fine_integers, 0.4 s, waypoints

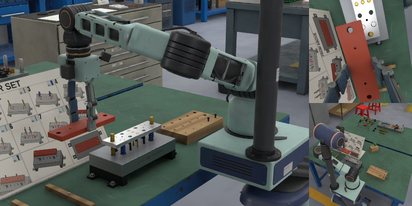R 365 331 998, 0 0 -100, -100 0 0, 55. Base. Camera -624 1220 1484, 60 -73 -32, -77 -63 -1
36486,33051,99823,22208,-22214,24,5539,0,0,0

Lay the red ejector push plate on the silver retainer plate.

36261,19822,103982,22151,-22207,98,4575,13,14,0
